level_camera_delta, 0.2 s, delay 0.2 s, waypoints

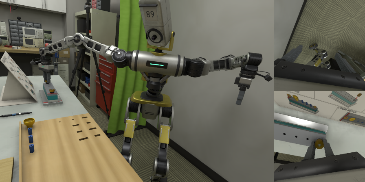R -623 348 1141, 0 100 0, -88 0 48, 27. L 564 234 779, 0 100 0, -60 0 -80, 110. Base. Camera 441, 3 30 95, 99 -11 0

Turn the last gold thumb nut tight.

R500500500500560500490 L500500500500501500500 B500500500
